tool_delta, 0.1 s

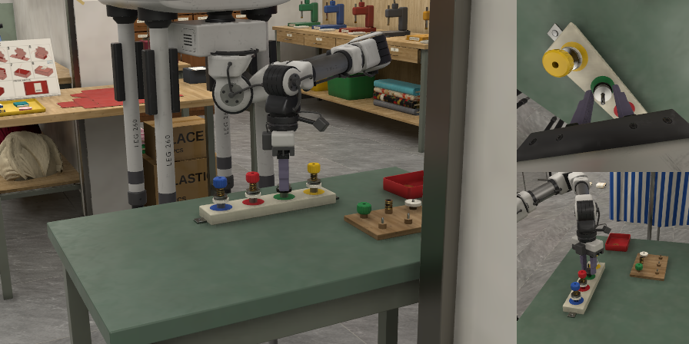R 45 443 1503, 0 100 -1, -4 -1 -100, 35. Base. Camera 500, -1 27 96, 100 3 0

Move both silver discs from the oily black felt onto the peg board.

R500500500500500500484 B500500500
